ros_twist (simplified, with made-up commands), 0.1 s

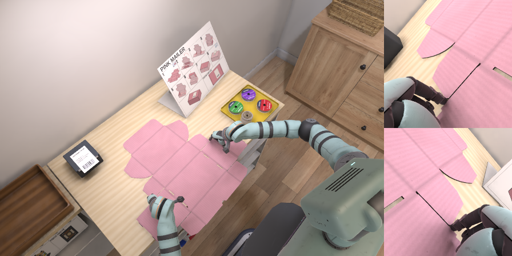R 535 -191 14, -11 0 -99, 99 3 -11, 61, tips 13 -11 103, 13 90 104, 5 37 63. L 523 205 14, -11 0 -99, -99 0 11, 59, tips 13 11 103, 13 -86 105, 6 -36 63. Base. Camera 179 330 1131, 39 -38 -84, -72 -69 -2

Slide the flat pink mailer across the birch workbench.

right_twist: {linear: {x: -0.064, y: -0.004, z: -0.001}, angular: {x: 0.02, y: -0.01, z: -0.08}}
right_gripper: {position: 0.060}
right_thumb: {thumb_x: 0.000, thumb_y: 0.000, thumb_z: 0.000}
right_index: {index_x: 0.006, index_y: -0.010, index_z: 0.003}
right_middle: {middle_x: 0.000, middle_y: 0.000, middle_z: 0.000}
left_twist: {linear: {x: 0.000, y: 0.005, z: 0.001}, angular: {x: 0.01, y: -0.02, z: 0.01}}
left_gripper: {position: 0.059}
left_thumb: {thumb_x: 0.000, thumb_y: 0.000, thumb_z: 0.000}
left_index: {index_x: 0.000, index_y: 0.000, index_z: 0.000}
left_middle: {middle_x: 0.000, middle_y: 0.000, middle_z: 0.000}
cmd_vel: {linear: {x: 0.000, y: 0.000}, angular: {z: 0.00}}
